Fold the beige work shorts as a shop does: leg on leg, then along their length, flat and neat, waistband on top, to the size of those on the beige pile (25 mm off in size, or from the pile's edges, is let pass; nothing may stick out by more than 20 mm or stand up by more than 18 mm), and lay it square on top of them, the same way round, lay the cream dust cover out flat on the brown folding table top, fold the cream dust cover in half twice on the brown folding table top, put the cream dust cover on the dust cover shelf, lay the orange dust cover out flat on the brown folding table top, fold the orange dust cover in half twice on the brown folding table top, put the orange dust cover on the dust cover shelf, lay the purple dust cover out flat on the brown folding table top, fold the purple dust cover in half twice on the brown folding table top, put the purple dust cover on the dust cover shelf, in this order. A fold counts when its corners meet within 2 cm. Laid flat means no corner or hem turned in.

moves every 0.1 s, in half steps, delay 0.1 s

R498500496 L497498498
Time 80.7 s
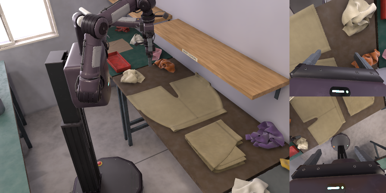C536 R498661582500600500505500400110e441610530 L494747692500600500495500600110e422667698

B502500505
B508499517
B516499532
B523499546
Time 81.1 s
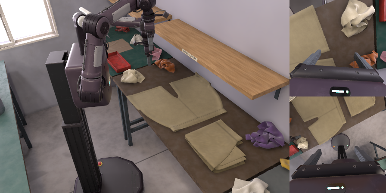C536 R500661586500600500510500401110e446610532 L491747696500600500490500599110e419666698

B528499558
B532499565
B533499567
B532499566
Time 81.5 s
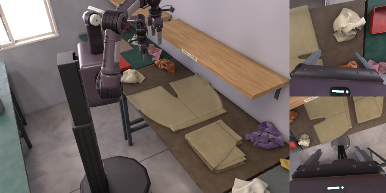C536 R509661606500600500529500404110e466610542 L479747711500600500471500596110e408666700

R493498496 B529500561
B525500551
B518499538
B511499523
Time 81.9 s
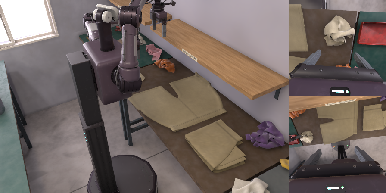C536 R512661623500600500544500410110e480610552 L466748722500600499456500590110e397667699

hold
hold
hold
hold
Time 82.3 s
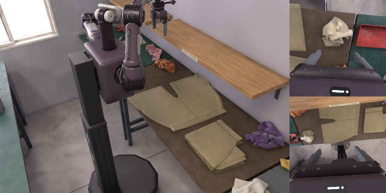C536 R512661623500600500545500411110e481610553 L464747722500600500455500589110e396667699

hold
hold
hold
hold
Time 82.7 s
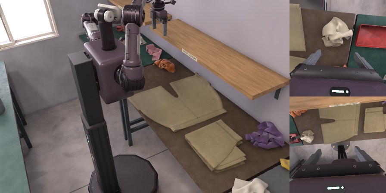C536 R512661624500600500545500411110e481610553 L465747723500600500455500589110e396666699

hold
E488504
E461514
E429525
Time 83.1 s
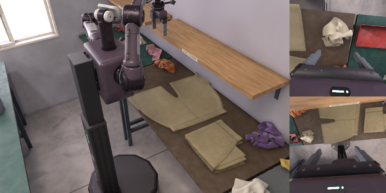C536 R512661624500600500545500411110e481610553 L464747722500600500455500589110e396667699

E406533
R499500496 E404533
E423527
hold
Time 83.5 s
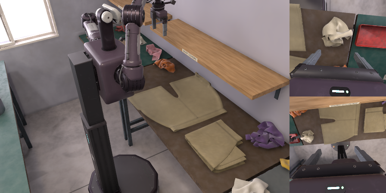C536 R512661624500600500545500411110e481610553 L464747723500600500455500589110e396666699

hold
hold
hold
hold
hold
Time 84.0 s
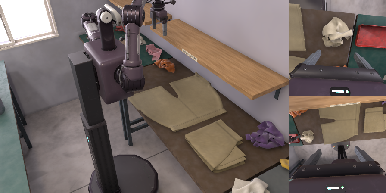C536 R512661624500600500545500411110e481610553 L464747723500600500455500589110e396666699

hold
R505514482 L502500492502500496500
R512530468501498498496e568496450 L509502487504500493494e492504498
R518546451503494495500e582500423 L520504479505500489500e491492495
R521558441505494494500e586510416 L525504472508500488490e490488493
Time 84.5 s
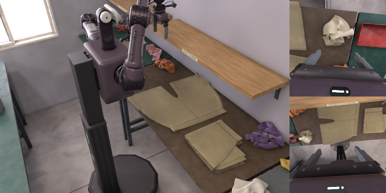C536 R515668618502600500547499412109e494609542 L467748721505600502455500589104e395667698

R522562439505492494507e578520423 L528506472507500486500e492486494
R522564444505492491494e566524433 L531508475507500486495e496484494
R523566446505492491500e555528436 L534510477507500486500e498496499
R523566446505490494500e553534440 L535512475507500486496
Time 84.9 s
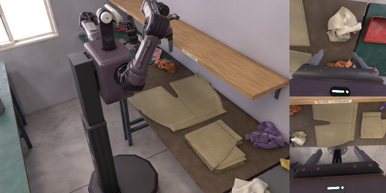C536 R520682606508600505552500415106e509615525 L474750715515599508455500589095e393664697

R524566445506490492504e555540440 L538512474508500484500
R524568445506490492490e547542443 L541510476508500484495
R524568445506490492494 L542510474508500484500
R525568447505488489500 L542512474507500486496
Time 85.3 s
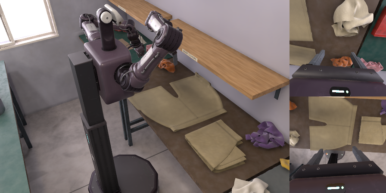C536 R526698594513599510559501419094e520624511 L484753710526596514455500589086e394669698

R523568451505488489500 L544512475507500486500
R523570451507488490493 L546514476508500484495e508598506
R522572453507486490500 L548514475508500484500
R521568455507488490495e513548448 L548512473508502484496
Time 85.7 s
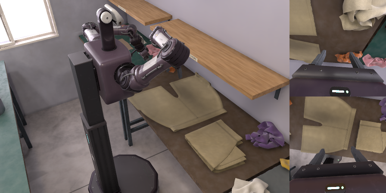C536 R531714584519597517567500426087e524634498 L494757705537591519455500589077e395689699

R516550468505492494500e507534463 L533510479505500489500
R509528482505494496500 L520504488504500493500
R506518488504494497500 L515502492503500495500
R505518489504494497500 L513504493503500495500
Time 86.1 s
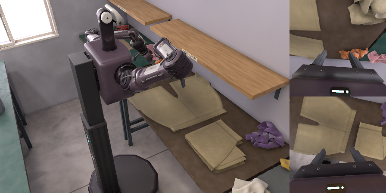C536 R534722579521595522571500430082e525641491 L501758702543588522455500589073e398697699

R508520488502496496500 L513504493503500495500
R507520490502496496500e519538489 L513504491503500495500
R506518492504494497500e535578484 L515502492
R510520489505494498495e537602481 L516504490503500495496
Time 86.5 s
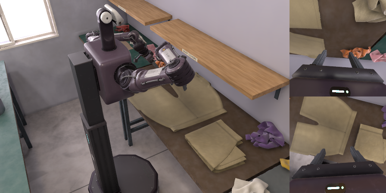C536 R536726578523594524574500432082e527646489 L503760701546586523455500589073e398699698

R514522485504496497500e529602479 L519504489504500493500
R514524485505494496500e512588481 L520506488504500493500
R514526487505492496500e498570477 L522506489504500493506
R513526488505494496500e489546474 L521506490504500493500
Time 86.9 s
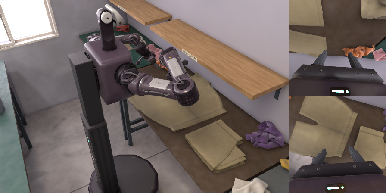C536 R540732575523593529577501437077e532671482 L509761698550583525455500589069e400705697

R513528488505494496495e481532470 L522506491504500493496
R523544485508486493500 L537510485505500489500
R539560482513482491494 L555516481507500486491
R547570479516480490500 L565518479507500486500
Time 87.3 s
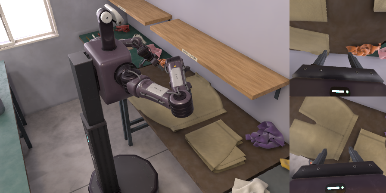C536 R545742572525589537583500444066e523679473 L518764696556578528455500589067e404713695

R548572480516480490494 L568518481507500486485
R552572486516482490500 L568520485506500488500
R555568494515484492496 L567520492505500491500
R558562500513486493500 L564520497
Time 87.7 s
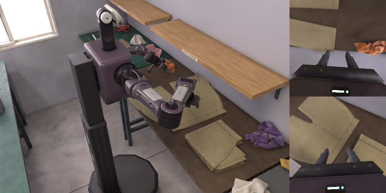C536 R557758569524583550590500456056e514682466 L533769692562571532455500589052e413724691

R564558506513488493500 L562522502
R570552513512490495500 L556520504501500498500
R571546518510490494500 L549516505
R573538524509492496500 L544514507
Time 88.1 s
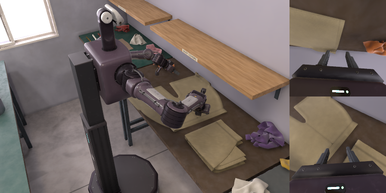C536 R573771571523578559593499464056e521685471 L546774693563571532455500589052e424730687

R573534528508494497500e555512551 L541514507
R576530532508494497500e556514558 L540514509
R573524533506496496500 L537514512
R554518525504498497500 L524510510
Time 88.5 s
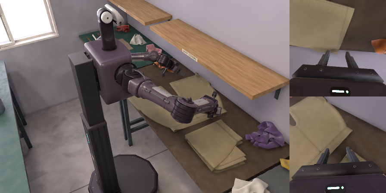C536 R590778578521574564595500468056e532689482 L556777695563571532455500589052e432731685

R533508519503498499500 L512504506
R515500510
L499498502
hold
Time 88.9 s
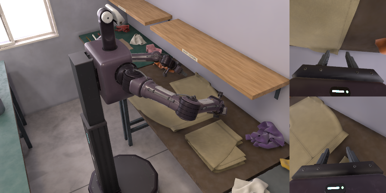C536 R595780580521573565595500469056e535691486 L558778696563571532455500589052e434731685

L498498499
hold
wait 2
R496496500 L496496500
hold
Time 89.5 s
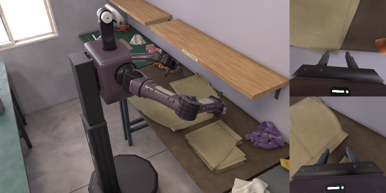C536 R595779580521573565595500469056e535690486 L558778696563571532455500589052e434731685

hold
R497498501 L497500501
hold
R501500503 L501500503
R509500509 L510504507498502499500
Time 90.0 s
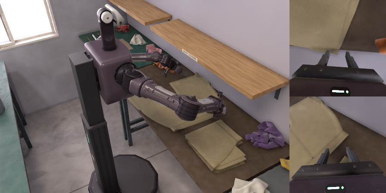C536 R595779580521573565595500469056e535691486 L558778696563571532455500589052e434731685

R519502516501498503500 L520508513
R528506525 L531514518498504499500
R532510530501496503500 L537518521496504498494
R531512532500496504500 L538518522496504498500e543492495
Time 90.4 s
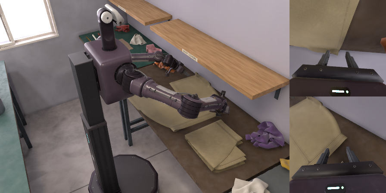C536 R601781585518573566596502471056e539693493 L565782700564571529457502590052e440731683

R528512532501498503500 L537518521
R527512536 L537516519499502497504
R524514537500500500500 L536518518
R523514539 L534518517
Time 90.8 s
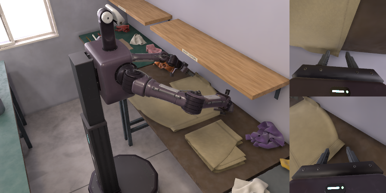C536 R608785593516573566596504472056e543696504 L574786705566570527459504591052e450730681

R519520537 L532518516
R513528531 L528522512
R508530520 L517524506
R503524508e503514533 L505518503
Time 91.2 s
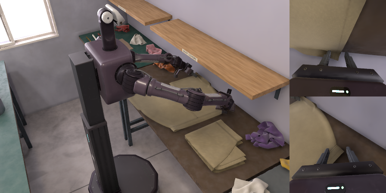C536 R611791600516573566596504472056e545701514 L580792708566570527459504591046e458728677

R497514501 L497508501
hold
hold
hold
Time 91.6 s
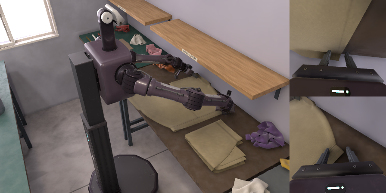C536 R612792600516573566596504472056e546701515 L581792708566570527459504591046e459728677

R498502499500500500495 L496502498499500502496
hold
L497504501
L497504501500500500506
R498504499498500499494 L496504500500500500495
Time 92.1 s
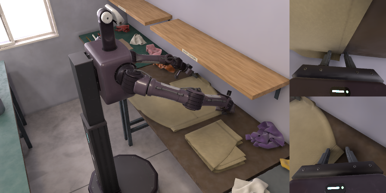C536 R611792600516573567596504472051e545702516 L581792707566570527459504591042e459728676

R496504500 L496504498
R494504499498500499492 L496506498501498503494
R494506499 L497506496
R495506497498502499495 L497506496501500503495
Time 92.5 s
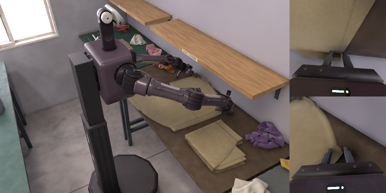C536 R610792601516573567596504473038e545702515 L581792707566570527459504591032e460729676

R492506498 L498506495
R494506499498500499494 L497506496499500502496
R491506500 L498506495
R494506499498500499494 L498506495499500502494
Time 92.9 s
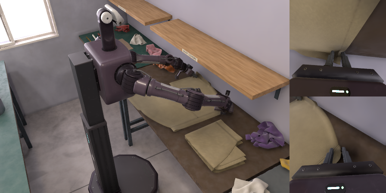C536 R609792601516573567596504473027e545701515 L581792706566570527459504591023e460729676

R491506500 L499506493
R494506499498502499493 L498506495502500501496
R491506500 L499506493
R492506498498500499495 L498506495499498502496
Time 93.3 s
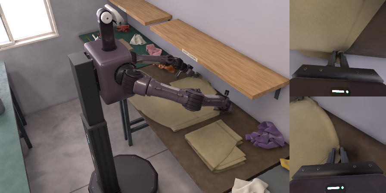C536 R608792602516572567596504472015e545701513 L582792705566570527459504591013e460729676

R489506499 L499506493
R491506500497500501496 L498508495499500502497
R489506499 L499508493
R491508500 L499508493
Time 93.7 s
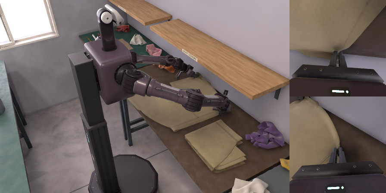C536 R607792602516573567596504472006e545701513 L582792704566570527458504591006e460729675

R489508499 L499508493
R488508501 L497508492
R491508500499500502495 L497508492499500502490
hold
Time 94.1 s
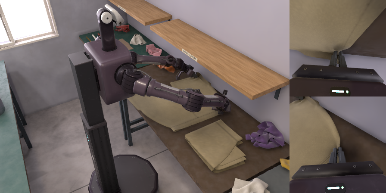C536 R606792602517573567596503472005e545701512 L582792704566570527458504591006e461729675

R492508498 L496508498
R492506498
R490502497 L494502499
R490496497 L492496498
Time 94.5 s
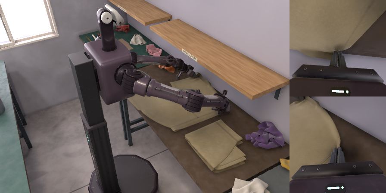C536 R606792602517572567596504472003e545701512 L583792703566570527458504591004e460729675

R491488495 L490488497
R489482495498500499500 L487478495
R489478495 L485474495502498501500
R487480495499502497500 L483474494
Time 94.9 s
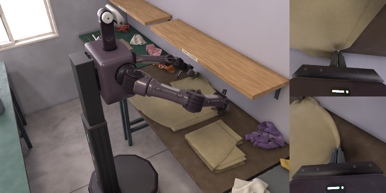C536 R604790601517573566596503472003e544699509 L581789702565571527458504591004e457730677

R488484494498504495500 L484478492504496502500
R489486495498504495500 L485480495504496502500
R491490495 L488486496504496502500
R492494498500502500500 L492492498
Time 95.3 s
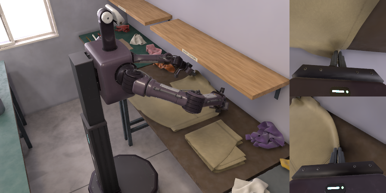C536 R602787600521573565595500470003e544698505 L578784701564571531456501590004e454730678

L495496497
hold
hold
hold
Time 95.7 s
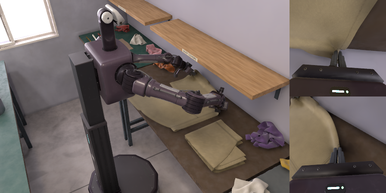C536 R602786600521573565595501469003e543698504 L578784701563571532455500589004e454730678

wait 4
R491494495 L487490495501502498500e494494508
R484488492501500498500 L476478490501504498500
R475482487501498498500 L461470485501508498500
R467480485501496498500 L453462478502510496500
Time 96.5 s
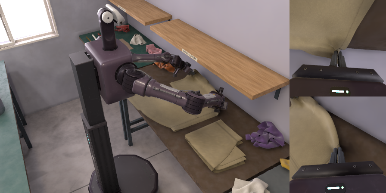C536 R600785599521573565595500469003e542696501 L574781699565570530457500590004e448730681

R466480483501494498500 L447462475502512496500
R464480482502494501500e490486475 L447464475501514498500
R464480482502494501500e493484478 L447466475501514498500
R464482482500492500500 L446468475501516498500
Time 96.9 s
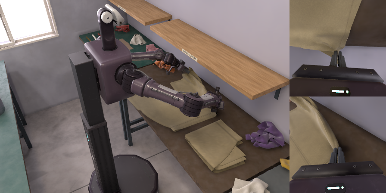C536 R592781595519572567596500473003e539693494 L563773694569568525466500594004e435730686

R464482482500490500500 L444470474500518500500
R462480483500490500500 L441472475500518500500
R463480484498488499500 L444474474500520500500
R464480482498486499500 L444474474499522502500e452468523
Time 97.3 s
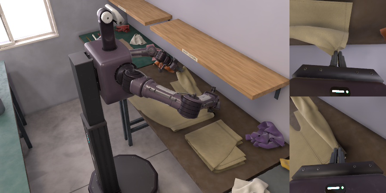C536 R584777592514572568598500480003e536690488 L551767688572568516479499598004e422726690

R463480481497486501500 L443474475499524502500
R462480483497486501500 L443472475500526500500
R463478484498484499500 L444470474500526500500
R464476482497484501500 L446468475497528501500
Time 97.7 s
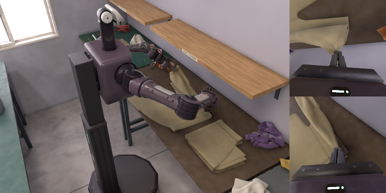C536 R576773588507573568600500491003e533688483 L538761682573568503497499600004e411716695

R464474482497484501500 L447468475499530502500
R466474483497482501500 L447466475499532502500
R465474485496482500500 L449464476499534502500
R466474483496482500500 L451464477500536504500
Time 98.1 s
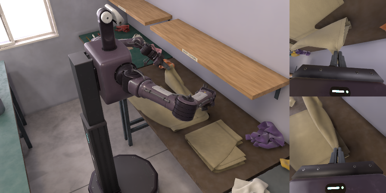C536 R569767584498575566600500503003e530685479 L527754676571569486520500598004e402704698

R468476484496480500500 L450466479502536505500
R471478485494482499500 L454466481503534504500
R473482486494482499500 L457468483503534504500
R477484488494482499500 L461470485503536504500
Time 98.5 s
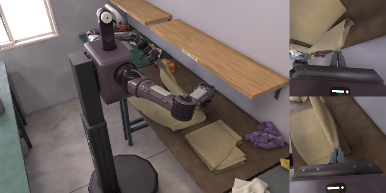C536 R562762581489577562599500517003e529683478 L517747672562572469545500589004e398693700

R479484489494482499500 L467470485504536506500
R480484490493484496500 L471472487504534506500
R482486491495484497500 L472474488505534507500
R482486491494484499500 L472476488506534505500
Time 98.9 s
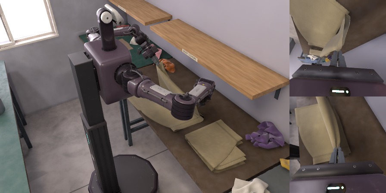C536 R558759579483580557595499530003e529682478 L510741669549575456567500575004e402695701

R484488492494484499500 L472478488506534505500e538512508
R484490492494484499500e512486513 L472482488506534505500e540502509
R482492491495484497500 L471488487508534506500e540498509
R480496490493482496500 L469494486511534505500e531484509
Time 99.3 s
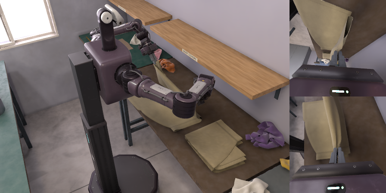C536 R555757577477583551591500541003e531680480 L504737666534579449584500555004e409695702

R479500489493480496500 L468500484509534505500e522470509
R479504489495482497500 L467506485509534505500e521466508
R479508489495482497500 L466512487510534503500e519466507
R479510489495480497500 L466516487510534503500e516470504
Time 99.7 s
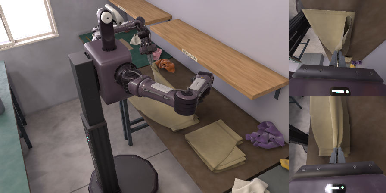C536 R550757575472585544585500553003e532679482 L498737663518584448595499531004e412688704

R477512488494480495500 L467518485508532502500e516474504
R477512488494480495500 L467522485508532502500e520478506
R479514489494482495500 L466522487508534502500e521476506
R480514487496482495500 L467524485508534502500e523478503
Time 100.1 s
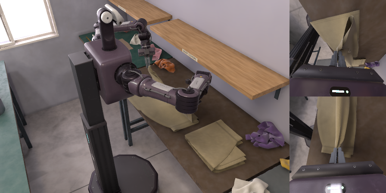C536 R546760573469588536575500566003e534678484 L491742660504587450600499506004e415682705

R480514487496480495500 L467524485509534500500e521488502
R480516487494480495500 L465526485509534500500e521492504
R479520489494482495500 L467530485510534498500e521490504
R480520490495482493500 L469534486510534498500e523488503
